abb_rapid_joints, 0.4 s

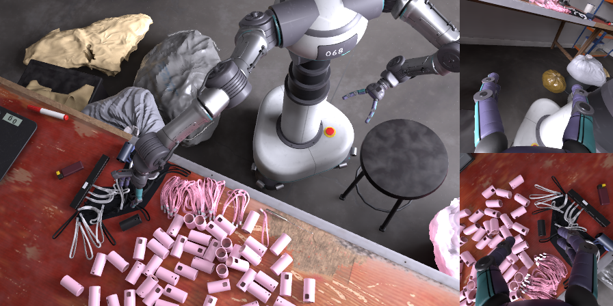R joints 122 29 -66 57 -139 41 -78, 297 -622 926, 14 -56 -82, -99 -12 -8, 51, tips 0 -32 96, 8 31 97, -8 31 97. L joints 84 28 7 123 -81 64 59, 184 77 700, 29 -88 -37, -91 -37 17, 83, tips 0 50 96, 8 -49 97, -8 -49 97. Torso joints 221. Camera 751 -454 2070, -38 8 -92, 32 94 -5
T_ROB_R: MoveAbsJ [122.2,28.8,-65.8,56.9,-138.9,41.4,-77.8], vmax, fine, tool0;
T_ROB_R: g_MoveTo 51.2;
T_ROB_R: Set_thumb [0.0,-31.8,96.1];
T_ROB_R: Set_index [7.6,30.7,97.1];
T_ROB_R: Set_middle [-7.6,30.7,97.1];
T_ROB_L: MoveAbsJ [83.9,28.0,6.7,122.5,-81.3,63.7,58.8], vmax, fine, tool0;
T_ROB_L: g_MoveTo 83.2;
T_ROB_L: Set_thumb [0.0,50.0,96.0];
T_ROB_L: Set_index [7.6,-49.4,96.7];
T_ROB_L: Set_middle [-7.6,-49.4,96.7];
Set_torso [220.6];

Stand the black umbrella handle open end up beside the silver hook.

T_ROB_R: MoveAbsJ [122.2,28.8,-66.0,56.4,-139.1,41.8,-77.6], vmax, fine, tool0;
T_ROB_R: g_MoveTo 51.6;
T_ROB_R: Set_thumb [0.0,-32.1,96.3];
T_ROB_R: Set_index [7.6,31.0,97.1];
T_ROB_R: Set_middle [-7.6,31.0,97.1];
T_ROB_L: MoveAbsJ [84.2,28.1,6.5,123.0,-81.3,63.8,58.6], vmax, fine, tool0;
Set_torso [182.4];
